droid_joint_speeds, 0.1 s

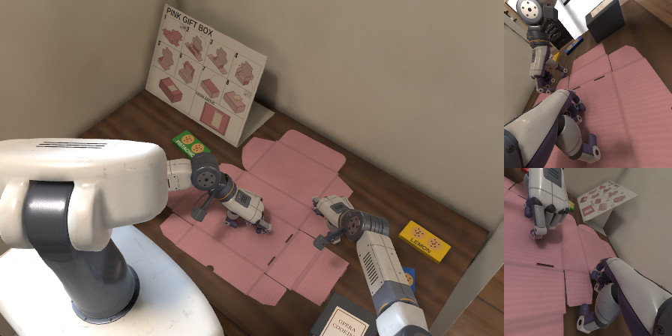R joints 53 19 -78 66 84 -33 -35, 595 24 767, 7 16 -99, 41 90 17, 33, tips 14 13 108, 16 78 108, 6 44 74, -10 40 66, -21 39 60. L joints 17 42 -40 102 62 -56 -33, 456 161 759, 1 1 -100, -44 90 1, 31, tips 16 -15 107, 16 -78 107, 6 -44 74, -10 -40 66, -21 -39 60. Torso joints 724. Base. Camera -14 -301 1866, 45 42 -79, 67 -74 -1

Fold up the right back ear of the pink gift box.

[0.09, 0.00, -0.02, 0.12, -0.13, -0.06, 0.25, 0.70, 0.000, 0.000, 0.000, 0.000, 0.000, 0.000, 0.000, 0.000, 0.000, 0.000, 0.000, 0.000, 0.000, 0.000, 0.000, 0.00, 0.00, 0.00, -0.01, 0.01, 0.00, -0.01, 0.67, 0.000, 0.000, 0.000, 0.000, 0.000, 0.000, 0.000, 0.000, 0.000, 0.000, 0.000, 0.000, 0.000, 0.000, 0.000, 0.000, 0.000, 0.000, 0.00]
